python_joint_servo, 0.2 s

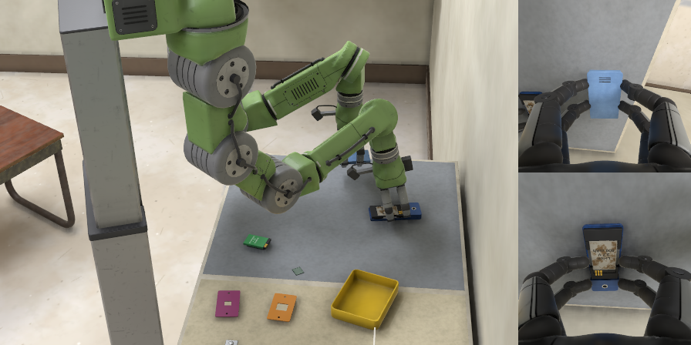R joints -29 2 28 71 136 111 94, 505 -1 13, 20 -4 -98, 20 98 0, 37, tips 18 -27 131, 18 26 130, -18 26 130, -18 -27 130. L joints -4 3 7 107 114 154 16, 449 175 61, 2 0 -100, 20 98 1, 41, tips 18 28 146, 18 -29 146, -18 -29 146, -18 29 146. Torso joints 770. Base. Camera -83 -1471 1181, 15 82 -56, 98 -21 -4
right.servo_j([-0.505, 0.030, 0.486, 1.239, 2.376, 1.944, 1.634])
right.gripper.move(0.037)
right.move_thumb(0.018, -0.027, 0.131)
right.move_index(0.018, 0.026, 0.130)
right.move_middle(-0.018, 0.026, 0.130)
right.move_ring(-0.018, -0.027, 0.130)
left.servo_j([-0.065, 0.054, 0.116, 1.866, 1.994, 2.692, 0.286])
left.gripper.move(0.041)
left.move_thumb(0.018, 0.028, 0.146)
left.move_index(0.018, -0.029, 0.146)
left.move_middle(-0.018, -0.029, 0.146)
left.move_ring(-0.018, 0.029, 0.146)
torso.move(0.770)
base.move(0.000, 0.000, 0.000)

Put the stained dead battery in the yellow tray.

right.servo_j([-0.506, 0.028, 0.478, 1.239, 2.384, 1.929, 1.643])
right.move_thumb(0.018, -0.027, 0.130)
right.move_index(0.018, 0.027, 0.130)
right.move_middle(-0.018, 0.027, 0.130)
left.gripper.move(0.027)
left.move_thumb(0.018, 0.004, 0.137)
left.move_index(0.018, 0.008, 0.130)
left.move_middle(-0.018, 0.008, 0.131)
left.move_ring(-0.018, -0.009, 0.130)
